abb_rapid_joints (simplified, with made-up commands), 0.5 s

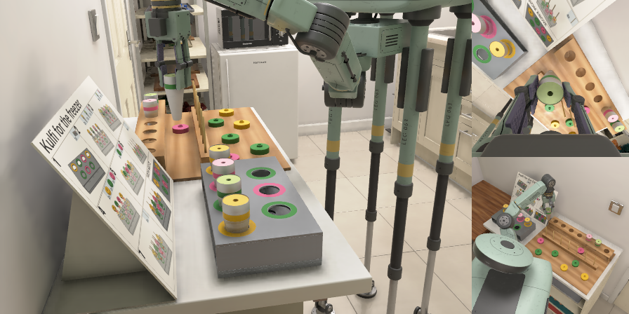R joints -36 120 73 73 64 113 109, 737 -68 1095, 0 0 -100, 40 -92 0, 42. Torso joints 577. Base. Camera 1209 808 1296, -54 -75 -37, -80 60 -4
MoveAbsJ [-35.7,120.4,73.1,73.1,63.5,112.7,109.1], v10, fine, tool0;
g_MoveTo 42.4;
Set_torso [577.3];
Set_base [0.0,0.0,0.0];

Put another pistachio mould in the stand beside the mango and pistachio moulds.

MoveAbsJ [-47.3,118.1,70.9,71.3,67.1,115.5,121.4], v300, fine, tool0;
g_MoveTo 37.7;
